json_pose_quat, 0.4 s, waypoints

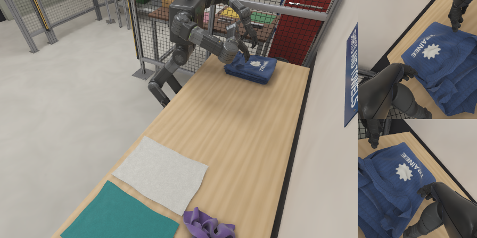R 380 32 937, -12 -1 -99, 99 3 -12, 91, tips 15 -6 124, 21 100 126, 4 100 126, -12 100 122, -28 98 106. L 411 248 947, -11 5 -99, -92 38 12, 94, tips 15 8 124, 21 -100 125, 4 -101 126, -13 -101 122, -28 -99 105. Base. Camera 429 -1452 1761, -23 66 -72, 95 33 0
{"right": {"position": [0.380, 0.032, 0.937], "rotation": [0.037, -0.695, -0.716, 0.045], "gripper": 0.091, "thumb": [0.015, -0.006, 0.124], "index": [0.021, 0.100, 0.126], "middle": [0.004, 0.100, 0.126], "ring": [-0.012, 0.100, 0.122], "little": [-0.028, 0.098, 0.106]}, "left": {"position": [0.411, 0.248, 0.947], "rotation": [0.031, 0.553, -0.831, -0.053], "gripper": 0.094, "thumb": [0.015, 0.008, 0.124], "index": [0.021, -0.100, 0.125], "middle": [0.004, -0.101, 0.126], "ring": [-0.013, -0.101, 0.122], "little": [-0.028, -0.099, 0.105]}, "base": [0.000, 0.000, 0.000]}

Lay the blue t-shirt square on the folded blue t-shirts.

{"right": {"position": [0.380, 0.032, 0.940], "rotation": [0.072, -0.659, -0.744, 0.086], "gripper": 0.096, "thumb": [0.015, -0.012, 0.123], "index": [0.021, 0.106, 0.124], "middle": [0.004, 0.106, 0.125], "ring": [-0.012, 0.106, 0.122], "little": [-0.028, 0.103, 0.103]}, "left": {"position": [0.415, 0.246, 0.952], "rotation": [0.058, 0.517, -0.849, -0.095], "gripper": 0.096, "thumb": [0.015, 0.011, 0.123], "index": [0.021, -0.106, 0.124], "middle": [0.004, -0.106, 0.125], "ring": [-0.013, -0.107, 0.122], "little": [-0.028, -0.105, 0.102]}}
